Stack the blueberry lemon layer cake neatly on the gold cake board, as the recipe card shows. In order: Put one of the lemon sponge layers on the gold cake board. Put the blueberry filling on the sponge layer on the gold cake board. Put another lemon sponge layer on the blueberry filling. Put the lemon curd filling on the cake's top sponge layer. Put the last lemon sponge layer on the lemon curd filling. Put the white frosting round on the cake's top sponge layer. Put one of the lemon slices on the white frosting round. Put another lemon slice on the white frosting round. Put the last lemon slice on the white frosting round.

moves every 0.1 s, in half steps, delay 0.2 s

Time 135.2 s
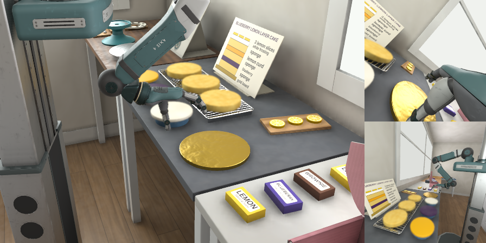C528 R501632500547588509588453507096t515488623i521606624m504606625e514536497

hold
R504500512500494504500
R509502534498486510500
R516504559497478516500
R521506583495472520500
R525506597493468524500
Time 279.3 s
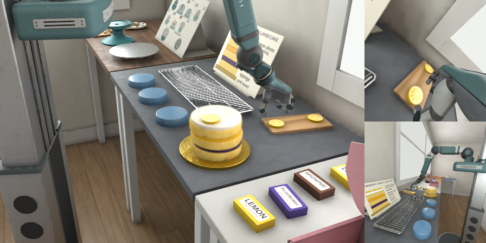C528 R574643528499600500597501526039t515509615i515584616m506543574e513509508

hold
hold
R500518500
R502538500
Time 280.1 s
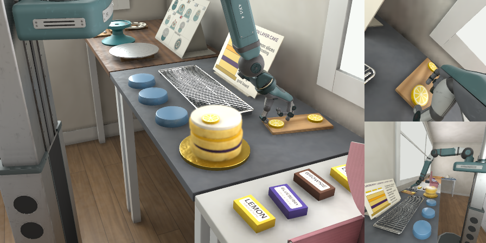C528 R576650529499600500597501526039t515509615i515584616m506543574e514517508

R518500505
R514500504
R504500502
R496498498
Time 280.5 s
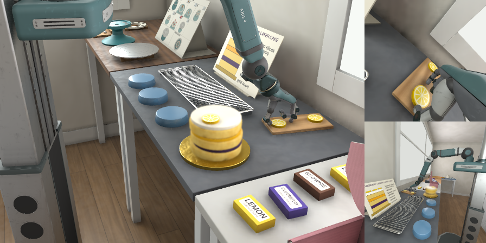C528 R579652530499600500597501526040t515509615i515584616m506543574e514520508

R494498498
hold
R498502500
hold
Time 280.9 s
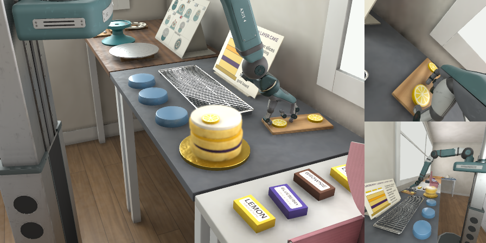C528 R579651530500600500597500526040t515509615i515584616m506543574e514520508

hold
hold
R498506500
R496510500
R496508500
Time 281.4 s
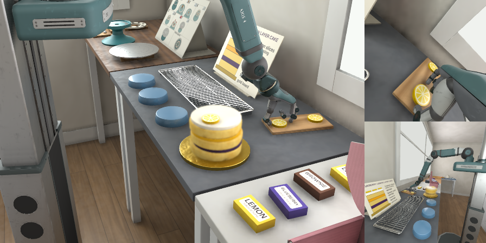C528 R578652530500600500597500526040t515509615i515584616m506543574e514520508

hold
Rt501500501
hold
R498508500t501503497i501494493
R498514500t501505493
R498516500t501505493i501496493
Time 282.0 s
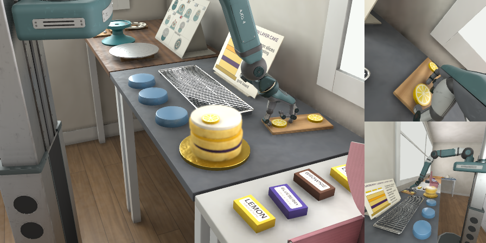C528 R578652530500600500597500526039t515510615i515585616m506543574e514521508

R500514500t501502499i500501500
R502510500t500501500i500498498m500500498
R500508500t500501500m500500497
hold
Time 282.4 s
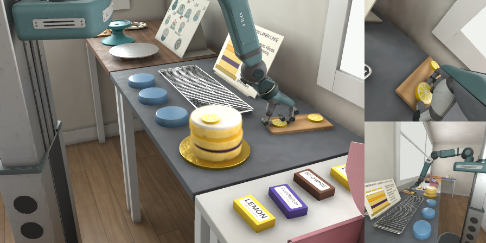C528 R578654530500600500597500526031t515515608i516578608m506543574e513523508

Rt500502500i500498500m500500498
hold
R500502500m500500499
R500496500t501501500m500500499
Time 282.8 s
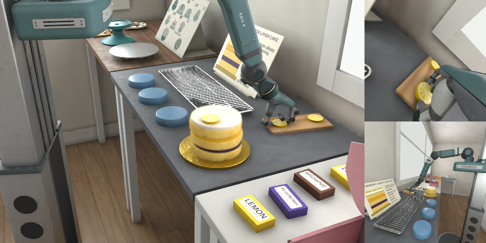C528 R578655530499600500597501526029t515516607i516577607m506543571e513523508

R500490500
R500480500i500499500
R500470502m500500501
R500462502t500501499i500498500
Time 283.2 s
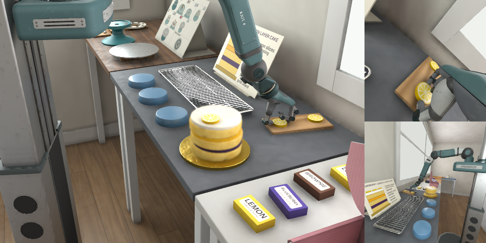C528 R578653530500600500597501526029t516516608i516577608m506543570e514522508

R500462500m500500502
R500468500500500500500
R500482500
R500492500m500500501
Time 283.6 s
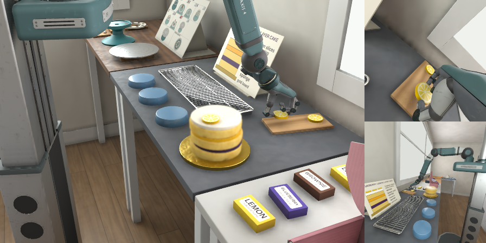C528 R578646530500600500597500526028t516517607i516576608m506543572e514515508

hold
hold
R484488493
R466474487
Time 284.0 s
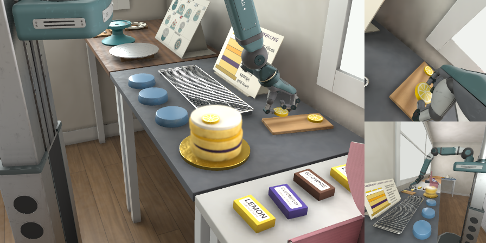C528 R578644530500600500597500526028t516517607i516576608m506543573e513512508

R449458478500502500500
R435446474
R427440469500502500500
R423438469
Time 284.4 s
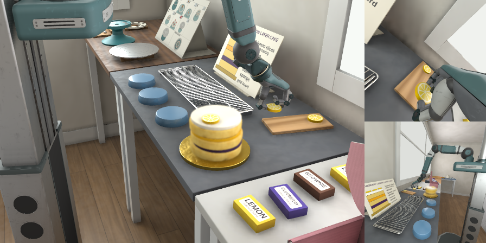C528 R569637526500600500597500525028t516517607i516576608m506543573e513504508

R419440467500502502500
R417444465500504502500
R413452463
R409462461500504502500
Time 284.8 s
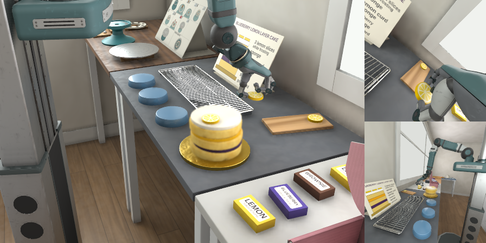C528 R553624519500600500597500524028t516517607i516576608m506543573e509487505

R407480459500506502500
R410496455500506500500
R418510453500508500500
R430520453500510502500
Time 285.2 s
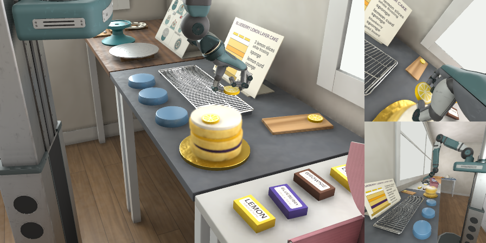C528 R533617511500600500598500520028t516517607i516576608m506543573e505477502

R449528462500508502500
R469534473500506500500
R485534485
R496530496
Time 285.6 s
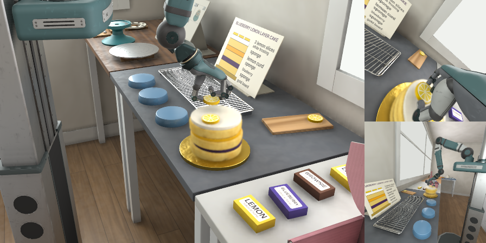C528 R519622502500600500599500514028t516517607i516576608m506543573e508482497

R500518498500500502500
hold
hold
R500500500
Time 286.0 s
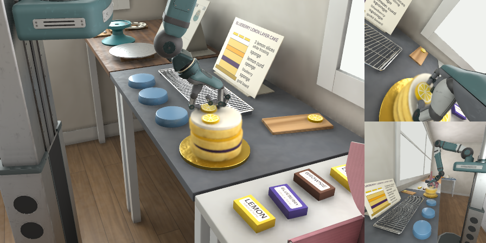C528 R518627501500600500599500513028t516517607i516576608m506543573e511489497

hold
R500494500t500499502i500501502m500500501
R500486500t499496505i499505506
R498480500t499494507i500506506m500500501
R500474500i499506505m500500501
R508468504
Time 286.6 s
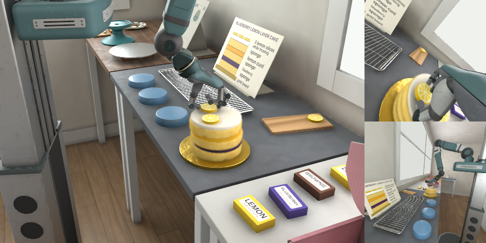C528 R518626501500600500599501513031t516515609i516578611m506543573e510487496

R520464509500498500500t500498502
R541470521500494500500
R565478532500492500500
R585484541500492500500
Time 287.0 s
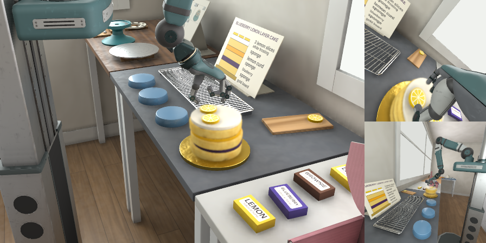C528 R520619502500600500599500514039t515510615i515584616m506543574e507480497

R596488547500492500500
R602490548500494500500
R602494546500494498500
R603498544500496498500
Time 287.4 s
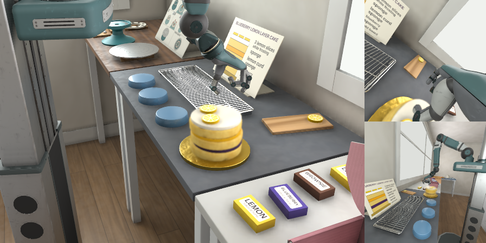C528 R537616510500600499598501519040t515509616i515584616m506543574e504475500

R605500542500496500500
R605502542
R605504540502498498500
R605506540500498498500
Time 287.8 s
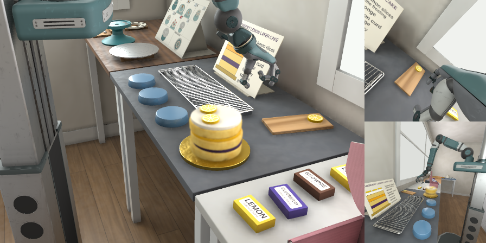C528 R560615520499600499597501523040t515509616i515584616m506543574e505479503

R605508540500498498500
R605508540500498498500
R603508538500498498500
R597508535
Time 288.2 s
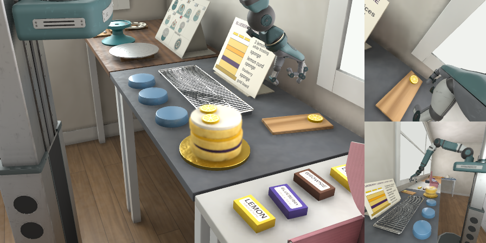C528 R583616529499600500597501525040t515509616i515584616m506543574e509490506

R587508531
R565506524
R543504516500498498500
R522502507
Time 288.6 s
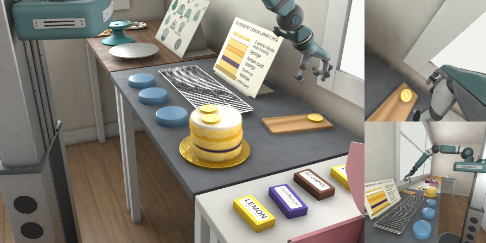C528 R603618536499600500597501526040t515509616i515584616m506543574e513507508

R508502502
hold
hold
hold
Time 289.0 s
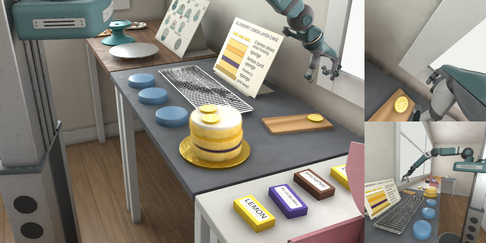C528 R609618539499600499596501527040t515509616i515584616m506543574e514515509

R500502500
R500514500e500514500
R500530500e500530500
R500546500e500544500
R502550500e500550500
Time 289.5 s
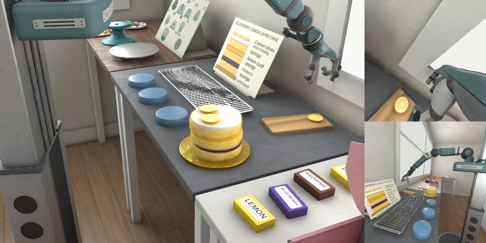C528 R610620539500600500596500527040t515509616i515584616m506543574e514516509

R500548498e500548500
R500542498e500540500
R500536500e500538500
R500534500e500536500
